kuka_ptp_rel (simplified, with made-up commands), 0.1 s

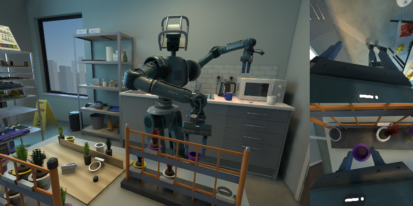R joints 74 64 -91 95 60 -76 93, 494 -422 161, 18 -30 -94, -82 -57 2, 53. L joints -21 125 33 89 122 -97 18, 419 405 485, 0 0 -100, 0 -100 0, 110. Torso joints 483. Base. Camera 759 -928 482, -68 70 -22, 71 70 3

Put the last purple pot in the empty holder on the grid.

R: PTP_REL {A1 0.15, A2 -4.78, A3 0.80, A4 -7.95, A5 0.72, A6 0.81, A7 -3.87}
R: GRIP(47.8)
L: PTP_REL {A1 -0.07, A2 0.04, A3 0.01, A4 -0.07, A5 0.01, A6 0.02, A7 -0.04}
